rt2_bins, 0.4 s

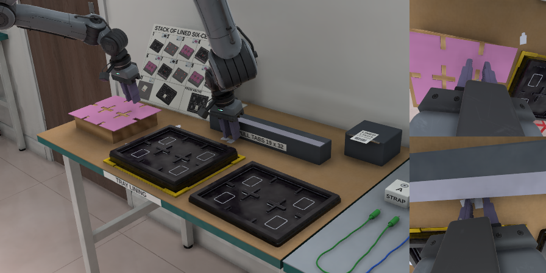R 375 -49 24, 22 3 -97, 11 -99 0, 25. L 268 300 102, 21 0 -98, 0 -100 0, 24. Base. Camera -727 -1087 732, 62 66 -42, 70 -71 -7

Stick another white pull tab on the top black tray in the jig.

0 127 128 122 128 128 126 188 128 128 128 128 128 128 191 128 128 128
